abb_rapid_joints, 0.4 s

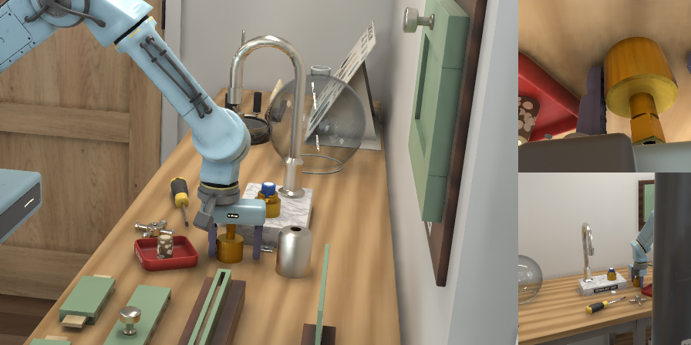R joints 24 48 20 94 -35 49 -103, 604 -105 856, 0 0 -100, 99 13 0, 61. Torso joints 509. Base. Camera 791 -1356 1415, -9 94 -32, 99 12 6
MoveAbsJ [24.0,47.8,20.0,94.5,-35.0,48.7,-103.4], vmax, fine, tool0;
g_MoveTo 61.3;
Set_torso [509.4];
Set_base [0.0,0.0,0.0];

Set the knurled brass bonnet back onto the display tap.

g_MoveTo 36.7;
Set_base [-0.1,0.0,0.0];
